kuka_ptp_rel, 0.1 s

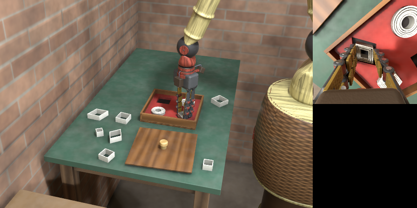R joints 4 16 46 98 0 20 -65, 491 -31 843, 0 0 -100, 88 -48 0, 36. Torso joints 281. Base. Camera 154 1202 1601, 30 -81 -50, -93 -36 2

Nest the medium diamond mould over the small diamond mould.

PTP_REL {A1 -0.02, A2 0.11, A3 -0.01, A4 -0.08, A5 -0.12, A6 0.04, A7 0.13}
GRIP(46.3)
